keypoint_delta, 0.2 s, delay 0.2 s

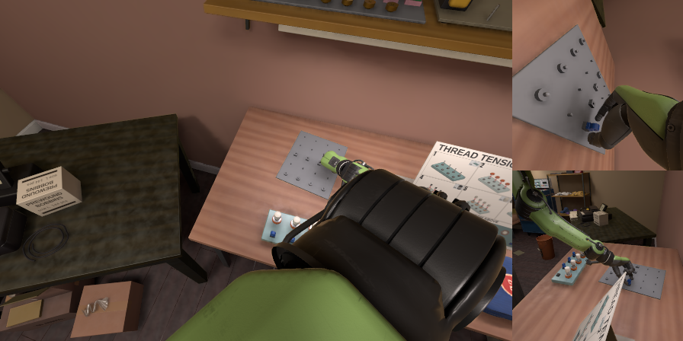R 315 800 539, 42 79 45, -73 0 68, 14, tips 15 26 124, 15 68 125, 7 44 74, -10 40 66. Base. Head -40 57. Camera 836, 0 84 54, 100 0 0

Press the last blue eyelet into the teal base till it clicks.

R501500501494500504505500494t500505500i500495500m500500500r500500499 B500500500 E500500
